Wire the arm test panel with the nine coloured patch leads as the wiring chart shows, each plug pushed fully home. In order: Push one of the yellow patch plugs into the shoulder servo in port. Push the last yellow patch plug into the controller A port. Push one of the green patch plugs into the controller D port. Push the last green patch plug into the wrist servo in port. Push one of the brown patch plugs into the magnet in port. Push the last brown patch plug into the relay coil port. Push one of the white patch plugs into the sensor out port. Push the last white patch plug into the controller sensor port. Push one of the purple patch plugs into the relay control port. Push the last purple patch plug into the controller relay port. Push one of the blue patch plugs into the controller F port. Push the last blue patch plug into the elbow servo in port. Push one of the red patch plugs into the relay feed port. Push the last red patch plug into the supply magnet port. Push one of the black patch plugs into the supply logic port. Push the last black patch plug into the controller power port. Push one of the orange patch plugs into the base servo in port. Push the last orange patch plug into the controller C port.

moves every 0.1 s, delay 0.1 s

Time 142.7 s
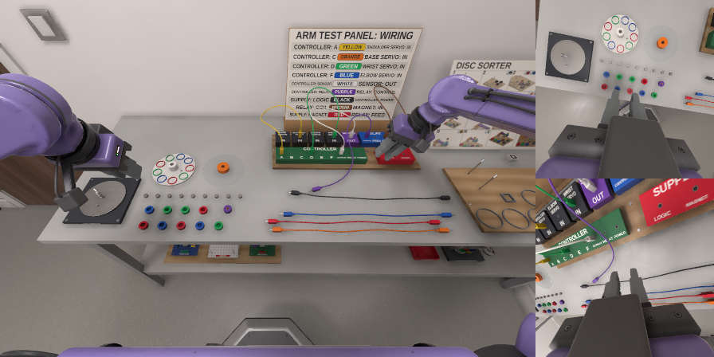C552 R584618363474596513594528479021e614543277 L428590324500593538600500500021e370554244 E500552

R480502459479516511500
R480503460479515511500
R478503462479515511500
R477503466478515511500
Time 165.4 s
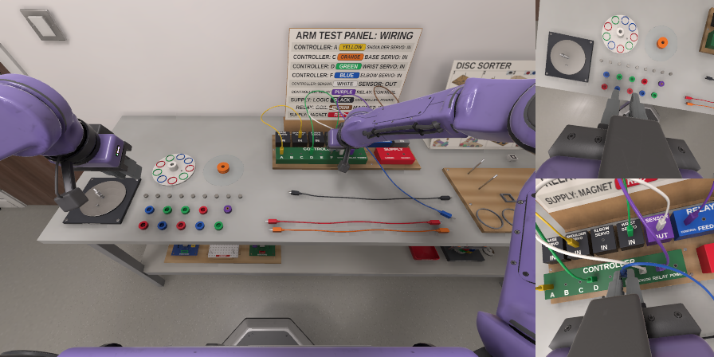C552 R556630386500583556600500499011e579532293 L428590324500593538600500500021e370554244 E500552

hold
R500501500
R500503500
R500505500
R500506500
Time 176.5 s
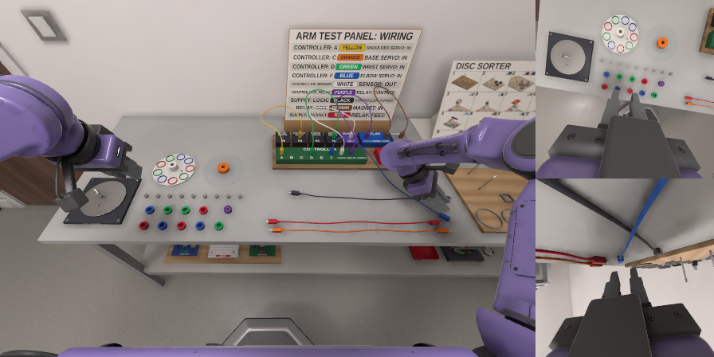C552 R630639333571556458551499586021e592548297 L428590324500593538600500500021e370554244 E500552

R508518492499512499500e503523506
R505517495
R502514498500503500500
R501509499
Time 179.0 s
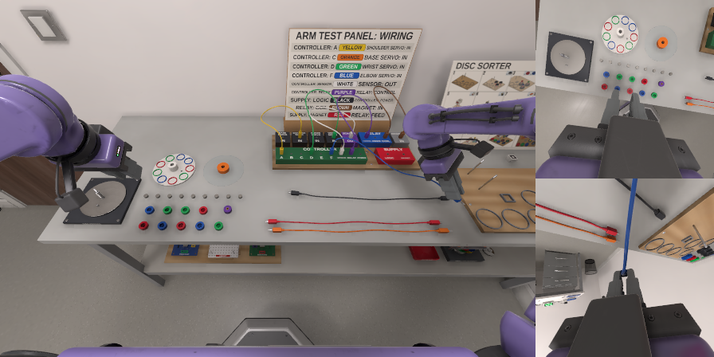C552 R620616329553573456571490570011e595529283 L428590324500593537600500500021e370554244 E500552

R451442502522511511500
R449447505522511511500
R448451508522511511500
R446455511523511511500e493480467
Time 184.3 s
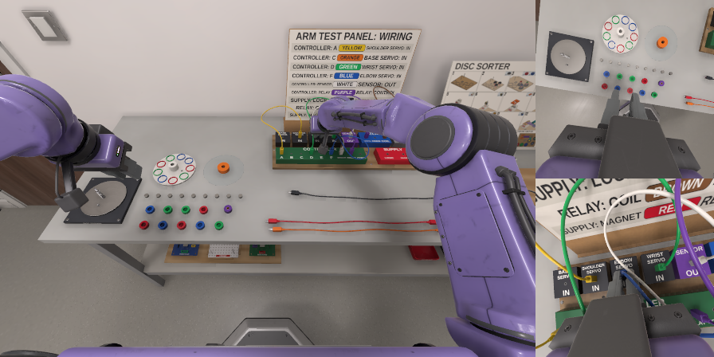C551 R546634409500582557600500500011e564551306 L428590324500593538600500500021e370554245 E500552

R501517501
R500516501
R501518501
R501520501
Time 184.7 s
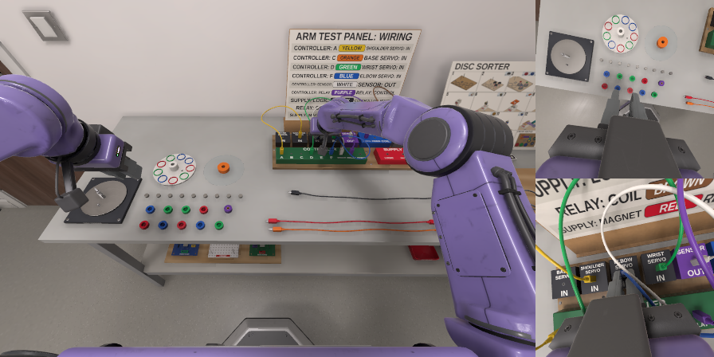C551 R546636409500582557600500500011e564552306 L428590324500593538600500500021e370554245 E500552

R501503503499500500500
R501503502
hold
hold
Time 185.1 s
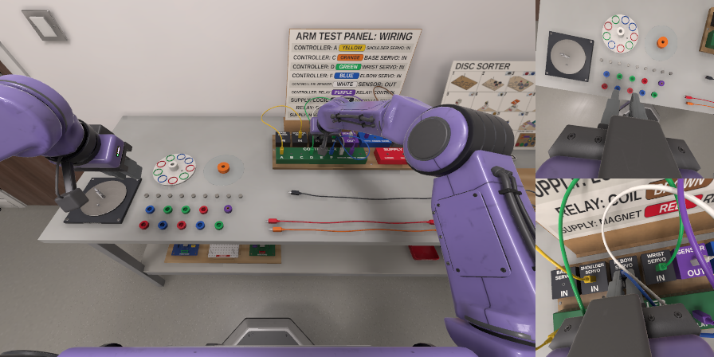C551 R546635408500582557600500499011e563551305 L428590324500593538600500500021e370554245 E500552

hold
hold
hold
R500503501499500500510
R500502501
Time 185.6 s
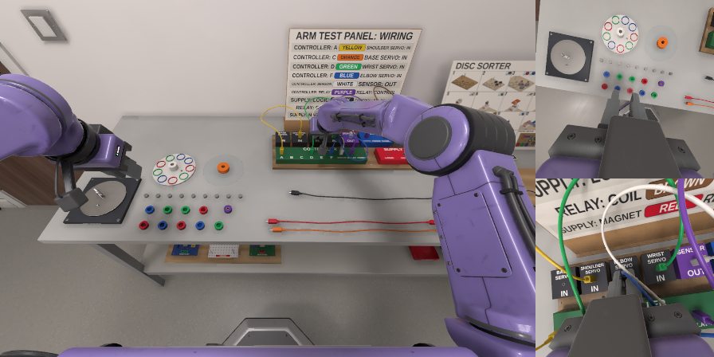C551 R546635408500582557600500500011e563551305 L428590324500593538600500500021e370554245 E500552

hold
R501499500
hold
R500497498
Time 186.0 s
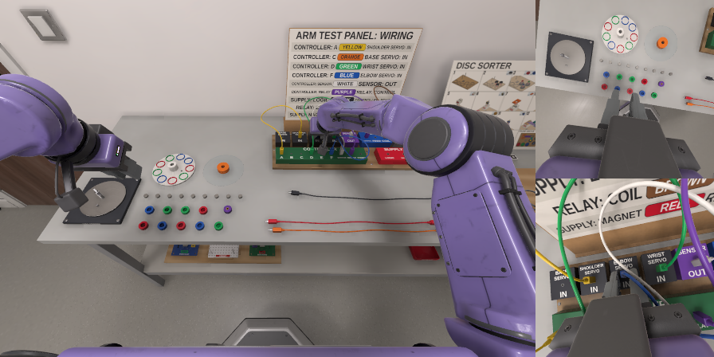C552 R546636408500583556600500499020e563551305 L428590324500593538600500500021e370554244 E500552

R500489492
R501478483499499500500
R503464470498498499500
R506456457497497497500
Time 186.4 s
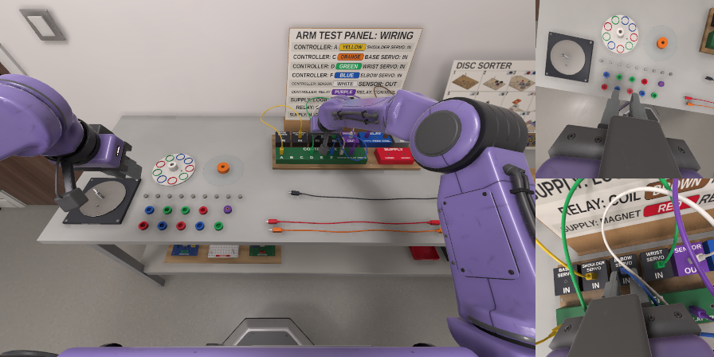C552 R546632405500583556600500500020e563548303 L428590324500593537600500500021e370554244 E500552

R511458444494494494500
R516466435491492491500
R522477428488489489500e522451459
R526486424486488487500e524458460
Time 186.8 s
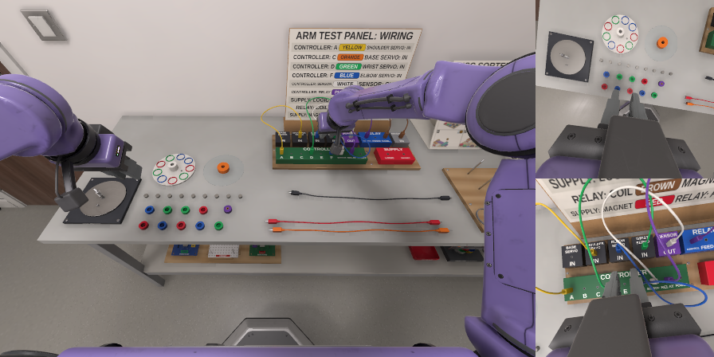C552 R550620390502585552600494506021e567531294 L428590324500593537600500500021e370554244 E500552

R528493422485486486500
R530497422484485485500
R530499423483484484500
R531501425483484484500
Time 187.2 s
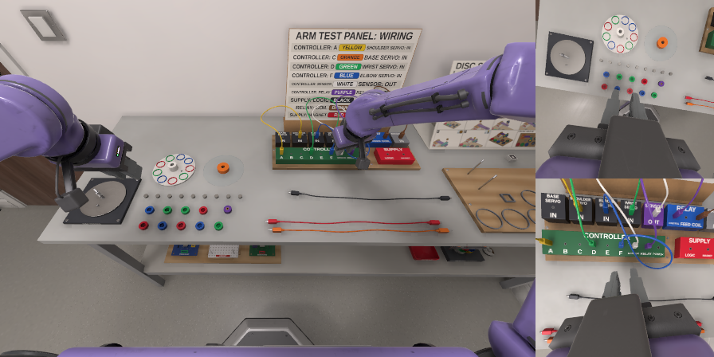C552 R558618367508591540596482521021e573519282 L428590324500593537600500500021e370554244 E500552

R531502428483484484500
R532503432483485484500e515486470
R532503437482484484500
R533502441482484483500
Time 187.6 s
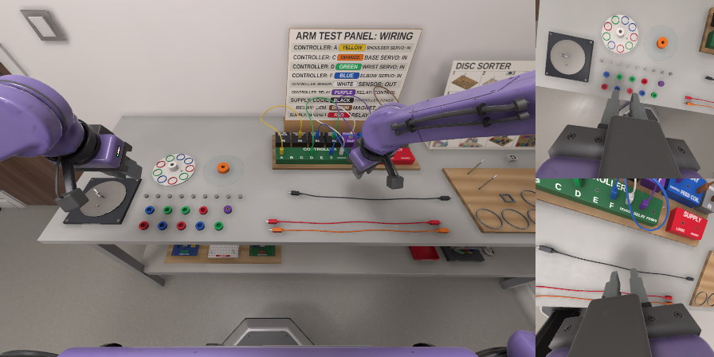C552 R567618346518595527587472540021e578512272 L428590324500593537600500500021e370554244 E500552

R532502447482484483500
R532502453483484483500
R532502459483485484500
R532502465483485484500
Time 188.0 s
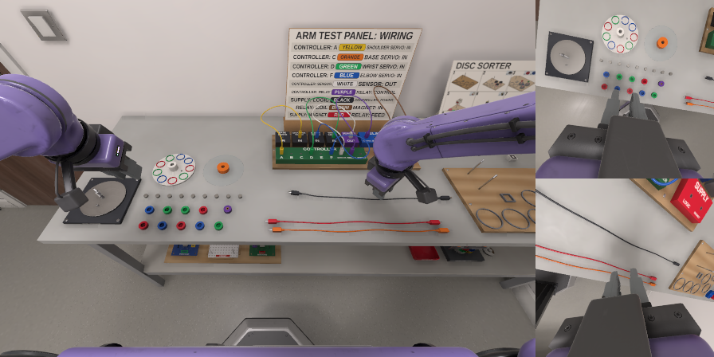C552 R577619331530594515574467559021e580509265 L428590324500593538600500500021e370554244 E500552

R533502471483485484500
R533502476483484483500e498501504
R532503481483484483500
R532503486484484483500
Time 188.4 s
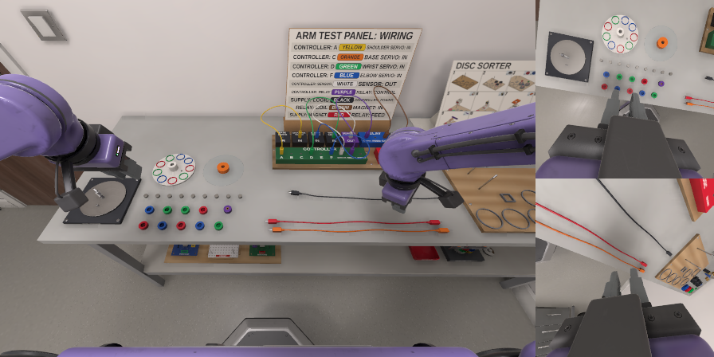C552 R586619322544590505557467575021e580509264 L428590324500593538600500500021e370554244 E500552

R532504491484484484500
R532504496484484484500
R532504500484484484500
R532505503484484484500
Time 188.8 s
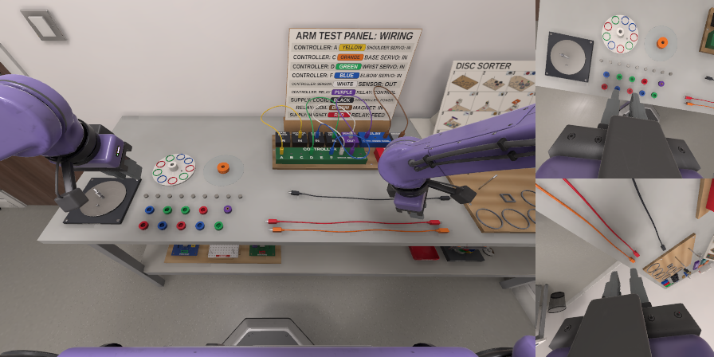C552 R596621319558581500539473588021e578510268 L428590324500593538600500500021e370554244 E500552

R532507505484485484500e492514526
R531509507484485484500e493516528
R531513510484485484500
R531517511485484485500
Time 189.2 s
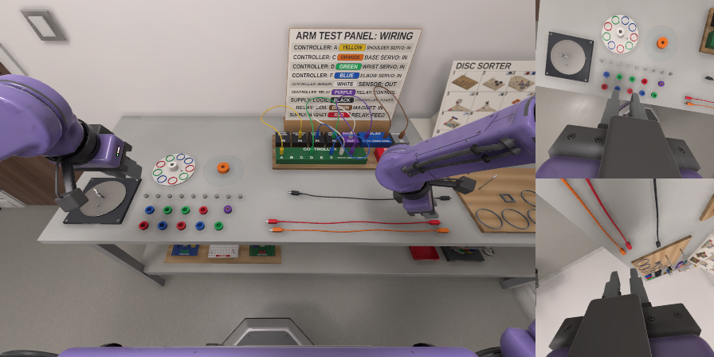C552 R606623321571570497520484597021e576514275 L428590324500593538600500500021e370554244 E500552

R528523512486485486500
R524528511488487488500
R518531508491491491500
R511530506495494494500e496528526
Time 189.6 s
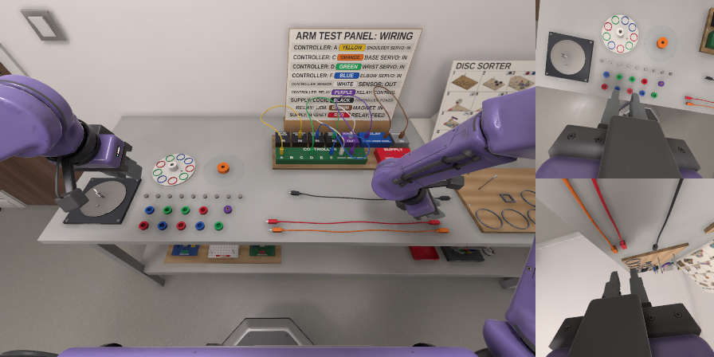C552 R614629324581559499504497600021e573521285 L428590324500593538600500500021e370554244 E500552

R506523503
hold
hold
hold
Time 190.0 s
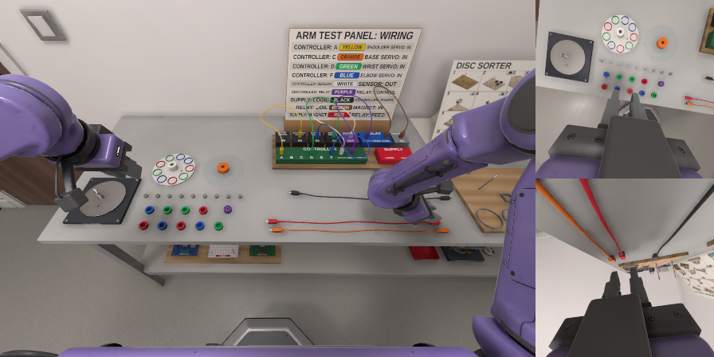C552 R616636325583556500500500600021e572528292 L428590324500593537600500500021e370554244 E500552

hold
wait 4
R508504500
R515509500
R520515500499500500500
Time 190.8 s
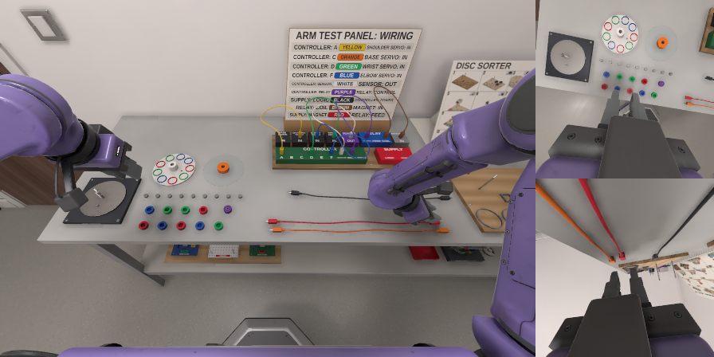C552 R617637325583556500500499600021e573528292 L428590324500593538600500500021e370554244 E500552

R520519500
R514520499
R509519500
R504516499
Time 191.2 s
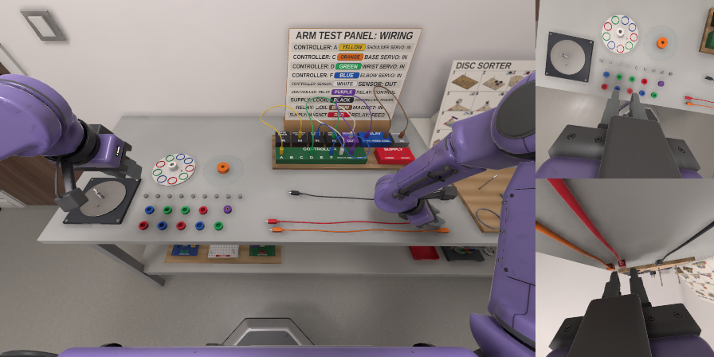C552 R622642325583556499501500600021e575532294 L428590324500593538600500500021e370554244 E500552

R502513500
hold
hold
hold
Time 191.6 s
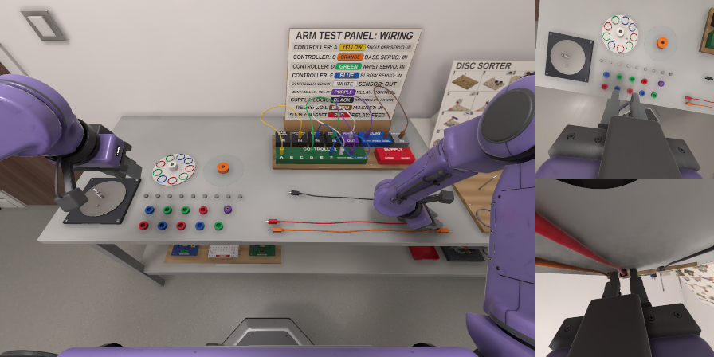C552 R623646325583556500500500600020e575536297 L428590324500593538600500500021e370554244 E500552

R500501500500500500479
hold
hold
hold
hold
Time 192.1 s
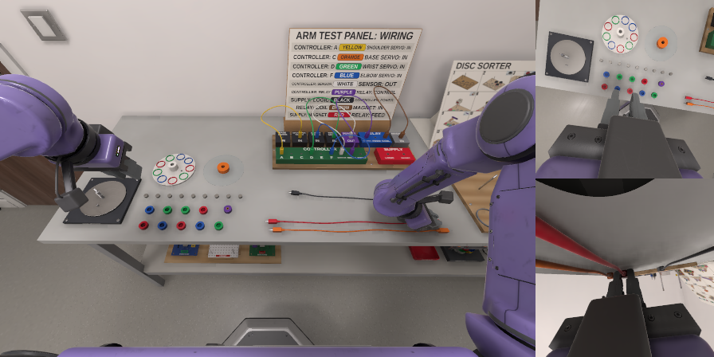C552 R623646325583556500500500600011e575536297 L428590324500593538600500500021e370554244 E500552

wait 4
R501487500501501501500e506488491
R503471500502502502500e510475481
R508452501505505505500e518460466
R513440502508508508500e524453454
R518436503511512511500e530454446
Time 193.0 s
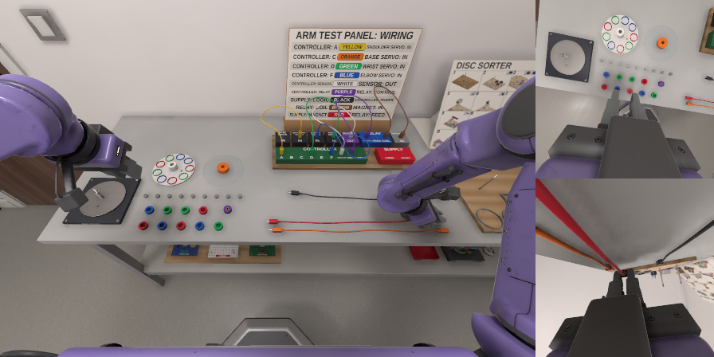C552 R624640325582557499502498600011e577531292 L428590324500593537600500500021e370554244 E500552

R521438505514514514500e533461442
R522445507515515515500e533471445
R522450509516516516500e531480449
R520455510516516516500e529487456
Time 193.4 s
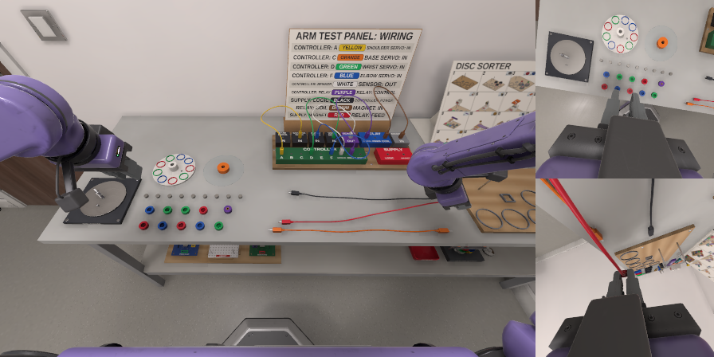C552 R629621327574567497516487598011e587518276 L428590324500593538600500500021e370554244 E500552

R518458512516516516500e526493462
R515462515516516516500e524497469
R512465519516516515500e521501477
R508469524516516516500
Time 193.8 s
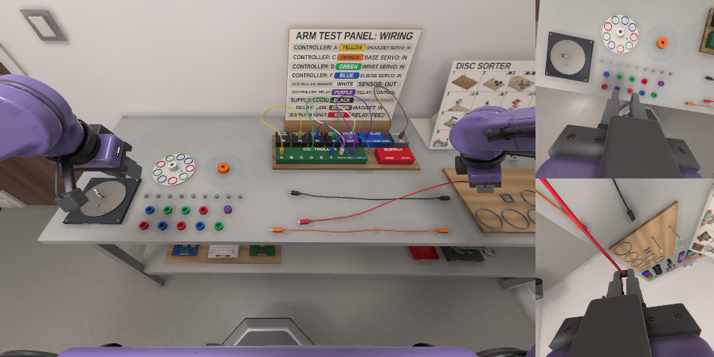C552 R635608330561579498535475591011e595515264 L428590324500593538600500500021e370554244 E500552

R503474529516516516500
R498479534516516516500
R493485537517516516500
R488494540517516515500
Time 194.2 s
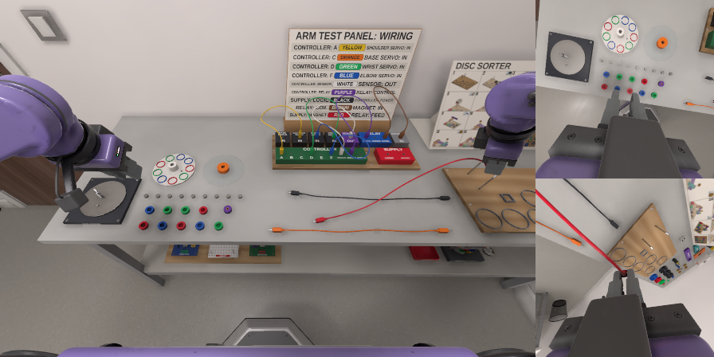C552 R636600338547588503554469578011e600516261 L428590324500593538600500500021e370554244 E500552

R483503542517516516500
R479512544516516516500
R475517546516516516500
R473521547517516516500e504518523
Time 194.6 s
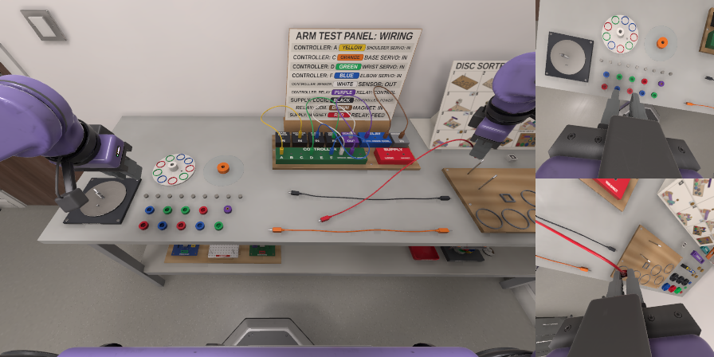C552 R632599350533594511571467562011e601520266 L428590324500593538600500500021e370554244 E500552

R471523547517516516500e503519523
R471524547517516516500e503520522
R470524547517516516500
R470525548517516516500
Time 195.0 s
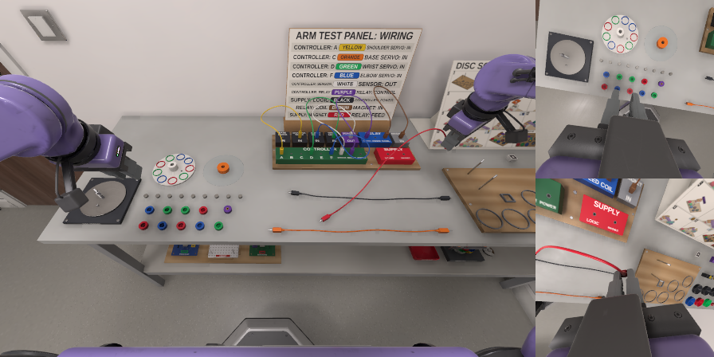C552 R624605364521595522585471544011e602525273 L428590324500593538600500500021e370554244 E500552

R469527550517516516500
R469529551517516516500
R469531553517516516500
R469533555517515516500
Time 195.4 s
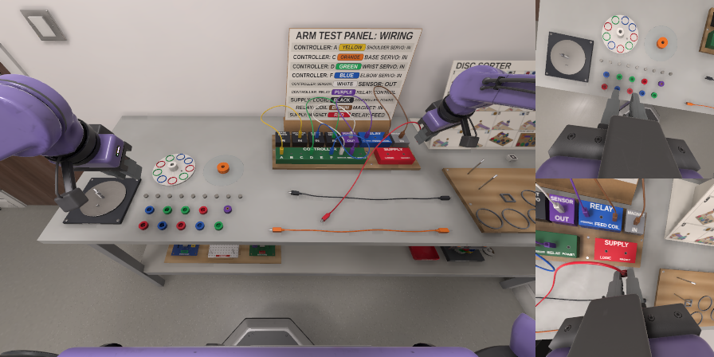C552 R615613379510593535595481525011e601532281 L428590324500593538600500500021e370554244 E500552

R469535557517514515500
R473535555515513513500
R478533551512511511500
R484529543509508507500
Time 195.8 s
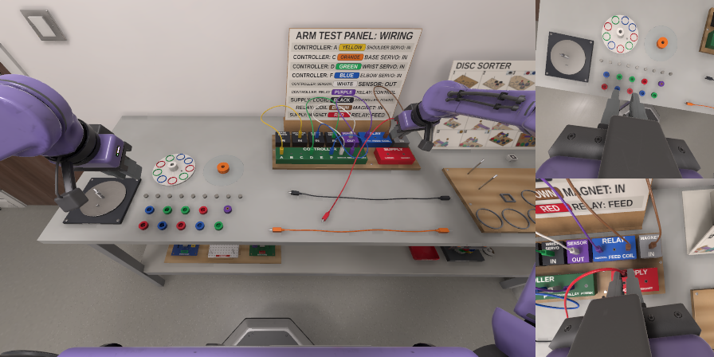C552 R606623395502587549600493507011e597542291 L428590324500593538600500500021e370554244 E500552

R489524534506505505500
R494516522
hold
hold
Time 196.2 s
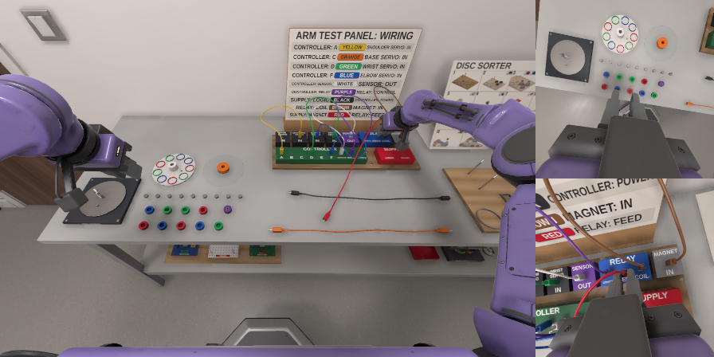C552 R602631406500583555600500500011e593554298 L428590324500593538600500500021e370554244 E500552

R499501501
hold
hold
hold
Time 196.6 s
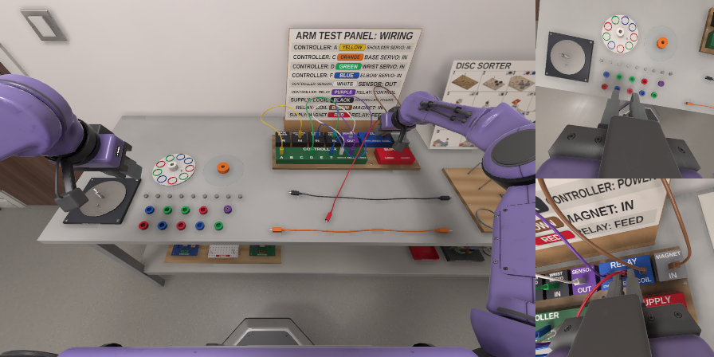C552 R602631408500583556600500499011e593555299 L428590324500593538600500500021e370554244 E500552

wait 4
R500501500
R499503500
R499505500
R499506500
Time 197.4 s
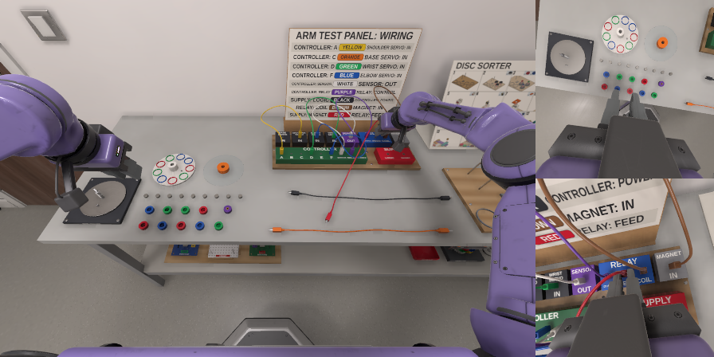C552 R602632408500583556600500500011e592556299 L428590324500593538600500500021e370554244 E500552

R500507500
R500507500
R500508499
R500509499
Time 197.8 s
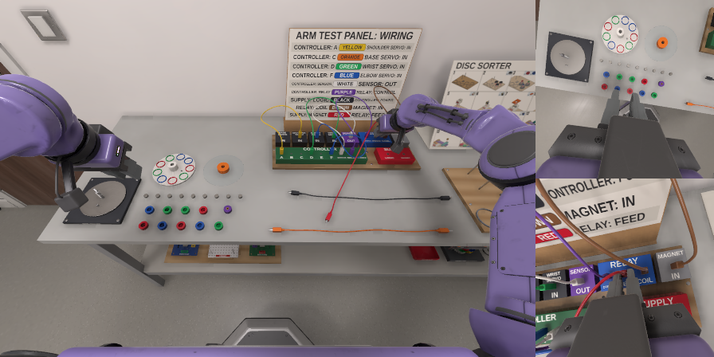C552 R602633408500583556600500500011e592557300 L428590324500593538600500500021e370554244 E500552

R500510499
R500511499
R500513499
R500514499
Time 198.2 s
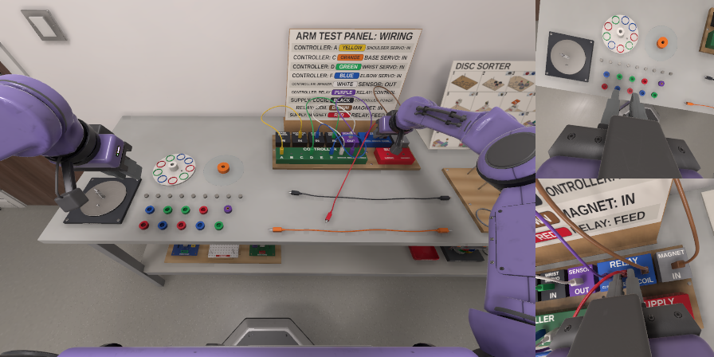C551 R602634408500582557600500499011e593557300 L428590324500593538600500500021e370554245 E500552

R500516499
R500517499
R500516499
R501502501499500500500
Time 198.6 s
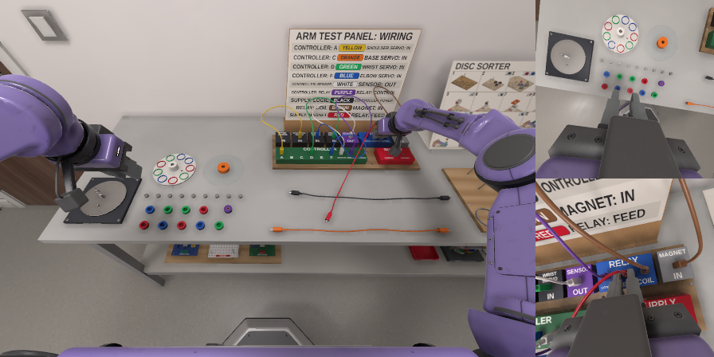C551 R602636409500582558600500499011e593558301 L428590324500593538600500500021e370554245 E500552

R501502500
hold
hold
hold
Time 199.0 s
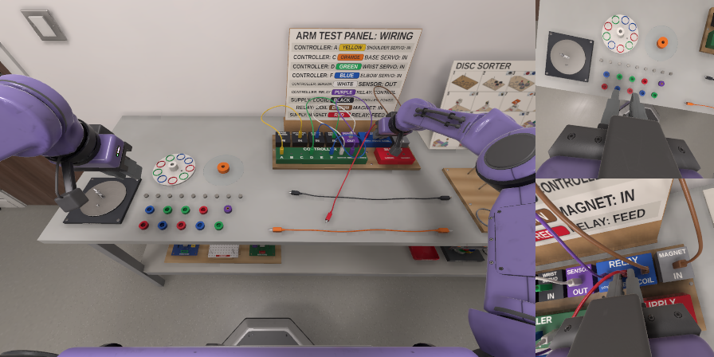C552 R602636408500582557600500499011e593557300 L428590324500593538600500500021e370554244 E500552

hold
R500501499498499500510
hold
R500500500
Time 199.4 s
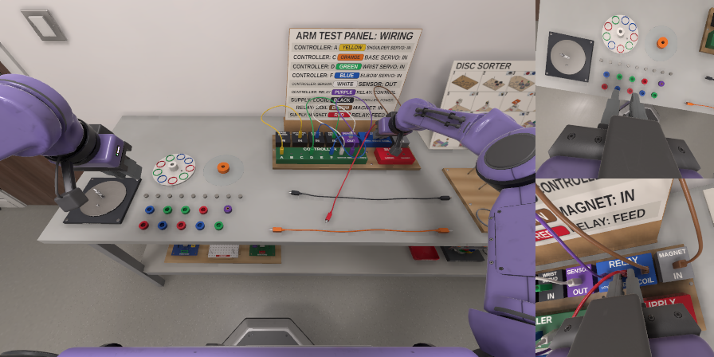C552 R602636408500582557600500499021e592558300 L428590324500593538600500500021e370554244 E500552

hold
hold
R499497499
R500488492
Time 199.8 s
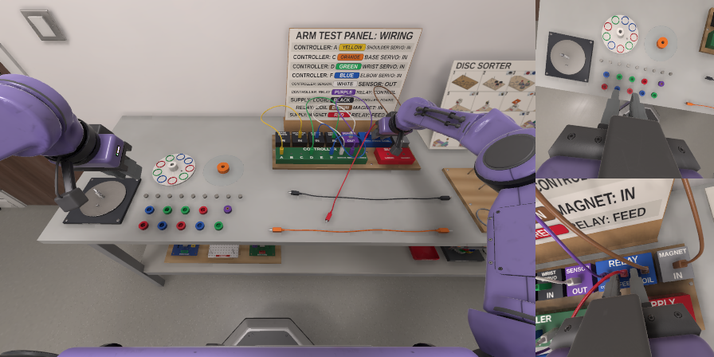C552 R602636408500583556600500500021e592558300 L428590324500593538600500500021e370554244 E500552

R499476483
R498463468498501500500
R495455456496502501500
R490457442491503502500
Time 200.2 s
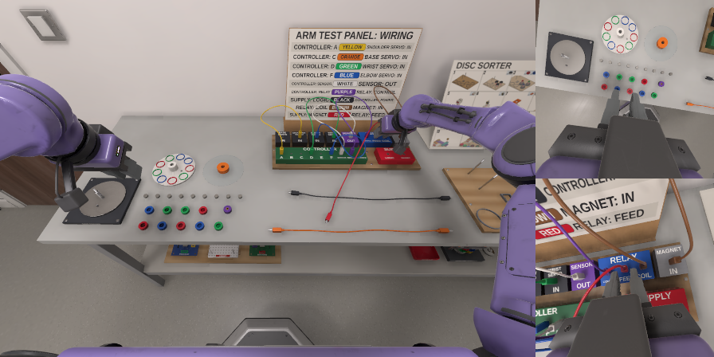C552 R601631404500583556600500500021e594551297 L428590324500593537600500500021e370554244 E500552

R486466432487504504500
R481478424483504505500
R479487419481505505500
R476494417479505506500
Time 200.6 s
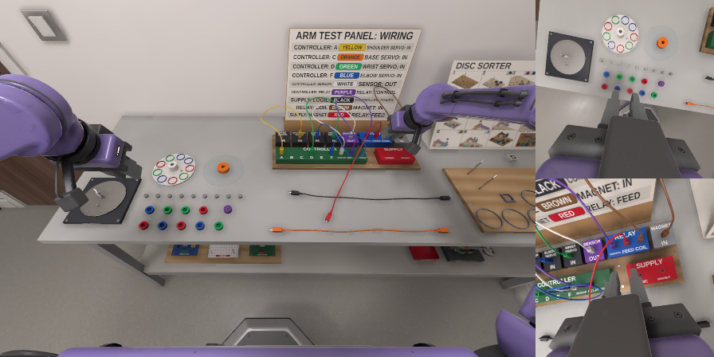C552 R598619386499588548600503497021e595532286 L428590324500593537600500500021e370554244 E500552

R474498416477506506500
R472501417475507507500e496474471
R470503418474507507500
R469504423473507507500
